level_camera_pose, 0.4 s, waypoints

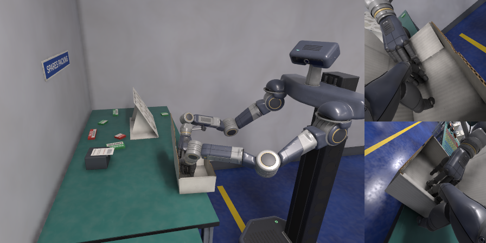R 27 707 1166, -14 99 -1, 9 0 -100, 53, tips 15 24 125, 21 91 125, 4 93 125, -13 83 122, -28 75 109. L 46 715 1037, -1 100 0, 22 0 -98, 44, tips 15 -17 124, 21 -75 125, 4 -77 125, -13 -77 122, -28 -79 109. Base. Camera 1552, 0 38 93, 100 -1 0
R507677542486599499509500400053t500500500i500500500m500500500r500500500l500500500 L512679509499600500522500402044t500500500i500500500m500500500r500500500l500500500 B500500500

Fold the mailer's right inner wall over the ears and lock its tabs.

R506677542486599499509500400048t500506500i501500500r499499500l500499500 L512681509500600500521500402043t500499501i500498501
